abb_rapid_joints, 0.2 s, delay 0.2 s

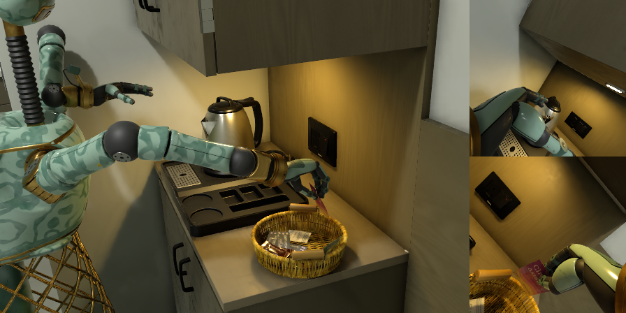R joints 131 39 13 66 32 -8 -75, 591 -347 126, 47 1 -88, 88 4 47, 0, tips 12 33 103, 18 45 106, 4 43 104. L joints 170 17 87 144 89 91 31, 301 27 289, 81 -55 -21, -57 -82 0, 81, tips 13 10 103, 18 -89 104, 3 -89 105. Torso joints 513. Camera 171 -1149 582, 27 89 -38, 95 -32 -6
T_ROB_R: MoveAbsJ [131.1,39.5,13.0,66.4,31.8,-7.5,-74.8], vmax, fine, tool0;
T_ROB_R: g_MoveTo 0.0;
T_ROB_R: Set_thumb [12.2,33.5,103.1];
T_ROB_R: Set_index [17.6,45.4,105.7];
T_ROB_R: Set_middle [3.5,43.3,104.5];
T_ROB_L: MoveAbsJ [169.9,16.7,87.2,144.0,89.1,91.2,30.6], vmax, fine, tool0;
T_ROB_L: g_MoveTo 80.6;
T_ROB_L: Set_thumb [12.7,10.3,103.3];
T_ROB_L: Set_index [17.8,-89.0,104.3];
T_ROB_L: Set_middle [3.4,-89.5,105.3];
Set_torso [513.5];

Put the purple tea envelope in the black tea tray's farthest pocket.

T_ROB_R: MoveAbsJ [135.0,36.1,7.4,65.4,32.4,-11.1,-70.5], vmax, fine, tool0;
T_ROB_R: Set_thumb [13.2,35.9,102.7];
T_ROB_R: Set_index [17.3,39.5,103.7];
T_ROB_R: Set_middle [3.5,42.3,103.6];
T_ROB_L: MoveAbsJ [169.9,16.6,87.1,143.9,89.0,91.2,30.6], vmax, fine, tool0;
